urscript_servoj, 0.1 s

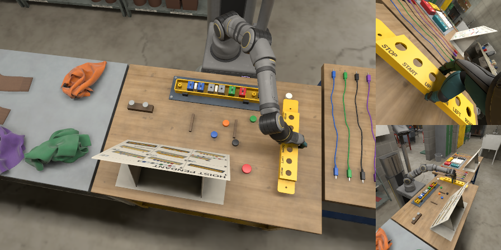R joints -35 51 -32 51 62 78 -85, 546 286 58, -1 0 -100, 2 100 0, 51, tips 13 8 105, 20 72 105, 5 72 105. Torso joints 388. Base. Camera 912 28 1035, -37 -12 -92, -16 98 -7
servoj([-0.6085, 0.8872, -0.5653, 0.8951, 1.0812, 1.3658, -1.4818])
rq_move(93)
set_thumb([0.013, 0.008, 0.105])
set_index([0.020, 0.072, 0.105])
set_middle([0.005, 0.072, 0.105])
set_torso([0.388])
set_base([0.000, 0.000, 0.0000])

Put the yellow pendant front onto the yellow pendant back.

servoj([-0.6097, 0.8874, -0.5667, 0.8942, 1.0797, 1.3627, -1.4828])
rq_move(138)
set_thumb([0.017, 0.051, 0.091])
set_index([0.018, 0.048, 0.101])
set_middle([0.005, 0.049, 0.099])
set_base([-0.034, 0.002, 0.0000])
